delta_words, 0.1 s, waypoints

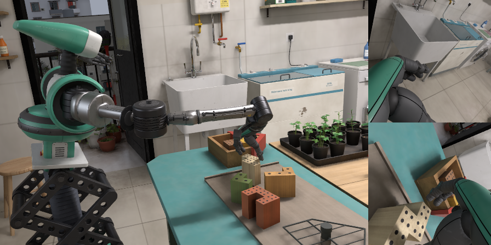R 193 448 1088, 29 93 21, -58 0 81, 74, tips 15 2 124, 24 91 126, 6 91 126, -10 40 66, -21 39 60. L -429 149 1826, 89 45 -11, -9 -7 -99, 96, tips 15 12 123, 21 -106 124, 4 -106 125, -13 -107 122, -28 -104 102. Base. Camera 1324, -2 28 96, 100 8 0

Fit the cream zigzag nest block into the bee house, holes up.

R down 16 tipaway 0 close 10t500505500i500496500m500495500r500500500l500499499 L left 1 away 1 tipaway 0 B500500500
